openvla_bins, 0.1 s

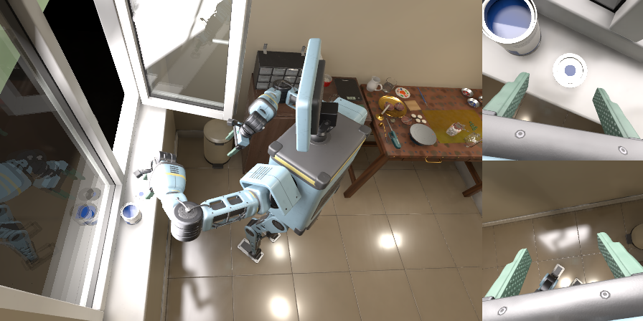R -56 -70 1376, -58 48 66, -11 -85 52, 86. L -406 116 1241, -54 55 64, -26 -83 49, 83. Camera 2219, 11 -52 -85

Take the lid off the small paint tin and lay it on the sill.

128 128 128 128 128 128 199 142 127 119 128 128 128 193
